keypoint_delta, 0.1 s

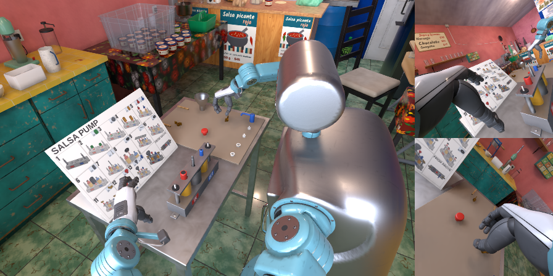R 51 613 931, 0 100 -1, -84 0 55, 26, tips 15 27 124, 21 68 125, 4 67 125. L -197 555 415, 9 77 64, 40 56 -73, 96, tips 15 12 123, 21 -106 124, 4 -106 125. Base. Camera 730, -2 63 77, 100 3 0

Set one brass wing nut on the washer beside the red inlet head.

R514520547503500496499500507t500500500i500500500m500500500 L500500500 B500500500
